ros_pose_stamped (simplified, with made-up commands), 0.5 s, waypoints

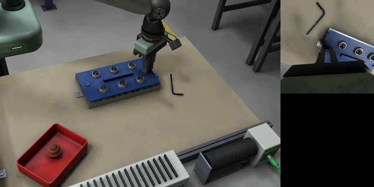R 459 475 44, 0 0 -100, 45 -89 0, 16. Camera 1154 51 751, -60 36 -71, 42 90 9
pose: {position: {x: 0.4591, y: 0.4747, z: 0.0444}, orientation: {x: 0.973, y: 0.230, z: 0.001, w: 0.002}}
gripper: {position: 0.0155}

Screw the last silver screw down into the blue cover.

pose: {position: {x: 0.4592, y: 0.4748, z: 0.0451}, orientation: {x: 1.000, y: 0.026, z: 0.000, w: 0.002}}
gripper: {position: 0.0000}
